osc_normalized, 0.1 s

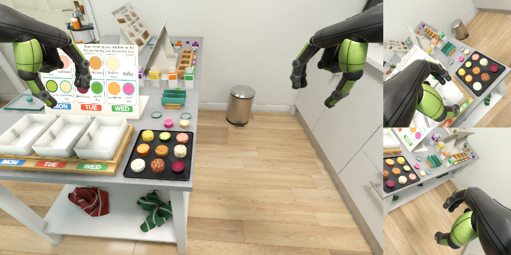R 399 -216 1167, 0 -1 -100, 94 35 0, 51, tips 15 14 124, 24 79 125, 7 80 125, -10 40 66, -22 39 60. L 399 222 1166, 0 1 -100, -94 35 0, 51, tips 15 -13 124, 24 -79 125, 6 -80 125, -10 -40 66, -21 -39 59. Base. Head 0 41. Camera 105 2 1337, 75 0 -66, 0 -100 0

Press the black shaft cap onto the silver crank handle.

[0.000, 0.000, 0.000, 0.000, 0.000, 0.000, -0.05, 0.000, 0.000, 0.000, 0.000, 0.000, 0.000, 0.000, 0.000, 0.000, 0.000, 0.000, 0.000, 0.000, 0.000, 0.000, 0.000, 0.000, 0.000, 0.000, 0.000, 0.000, -0.07, 0.000, 0.000, 0.000, 0.000, 0.000, 0.000, 0.000, 0.000, 0.000, 0.000, 0.000, 0.000, 0.000, 0.000, 0.000, 0.001, -0.090, 0.057, 0.000, 0.000]
